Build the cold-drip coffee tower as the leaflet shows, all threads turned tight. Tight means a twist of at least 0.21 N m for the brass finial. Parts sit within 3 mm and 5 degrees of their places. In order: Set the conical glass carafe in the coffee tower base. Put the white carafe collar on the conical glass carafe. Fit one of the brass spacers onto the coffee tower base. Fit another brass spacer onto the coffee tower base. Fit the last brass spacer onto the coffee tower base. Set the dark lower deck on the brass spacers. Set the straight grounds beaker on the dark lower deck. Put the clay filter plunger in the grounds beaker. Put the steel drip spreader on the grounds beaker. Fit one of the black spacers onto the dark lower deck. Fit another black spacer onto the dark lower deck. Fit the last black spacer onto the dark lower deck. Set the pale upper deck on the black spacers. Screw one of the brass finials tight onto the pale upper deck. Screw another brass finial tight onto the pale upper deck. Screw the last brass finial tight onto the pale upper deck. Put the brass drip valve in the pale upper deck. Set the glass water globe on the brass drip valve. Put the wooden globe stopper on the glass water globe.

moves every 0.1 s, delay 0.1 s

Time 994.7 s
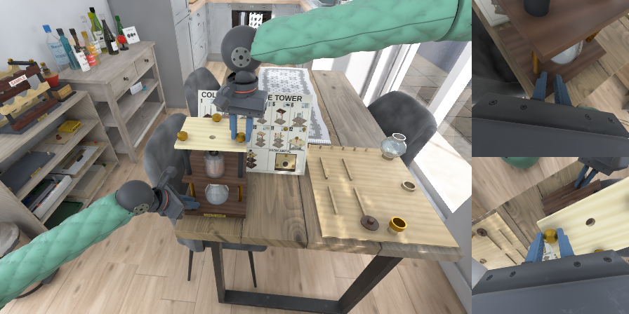C542 R503593372500600501408500538027e624511348 L467655368554570547565500424016e340639266

R500501499501552500500
R500501499500552500500e493489499
R500501499500552501500
R501501499500552501500e493487498
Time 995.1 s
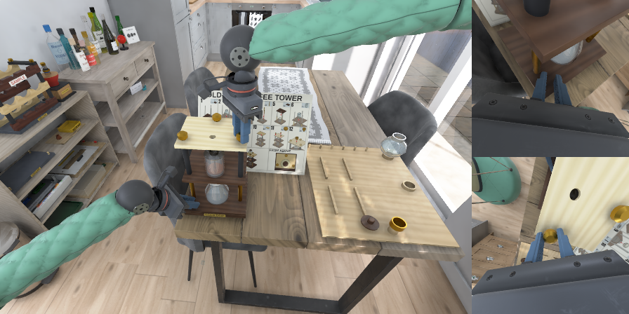C542 R503593372501600501461499592027e622505346 L467655368554570547565500424016e340639266

R501501499500552501500
R501501499501552500500e491487498
R501501499500551500500
R501500499500552501500e489487498
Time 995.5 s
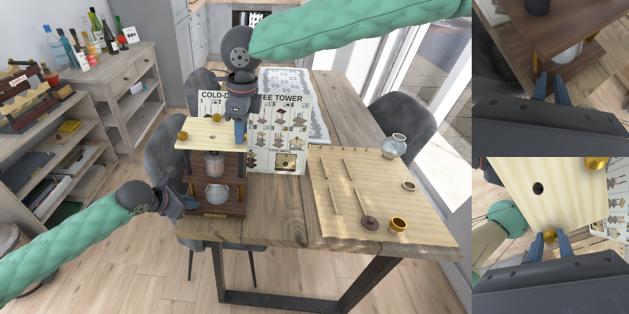C542 R503593372501600501536499593027e620499344 L467655368554570547565500424016e341639266

R501500499501552501500
R501500499501551500500e489484497
R501500499500551500500e487484497
R501500499500552500500
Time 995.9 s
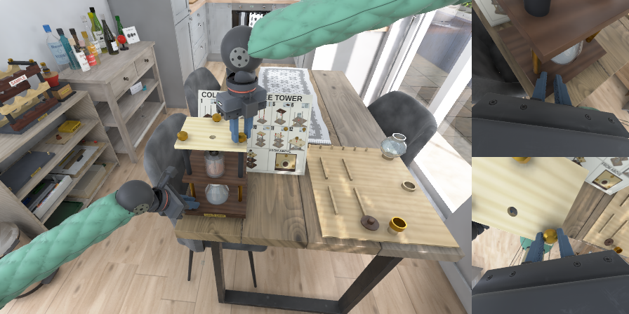C542 R503593372501600501591499542027e617492342 L467655368554570547565500424016e340639266

R501500499500551500500e487483496
R501500499500550501500
R501500498500551500500e484482495
R501500498500552500500
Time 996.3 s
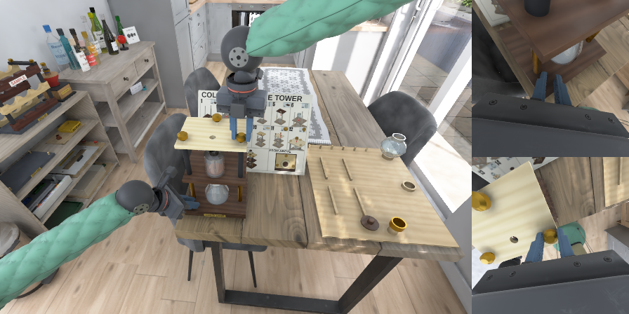C542 R504593372501600500591500458027e611481338 L467655368554570547565500424016e341639266

R500500498500551501500e481480493
R500500498500551500500
R500500498501548500500
R500500499501530500500e485489496
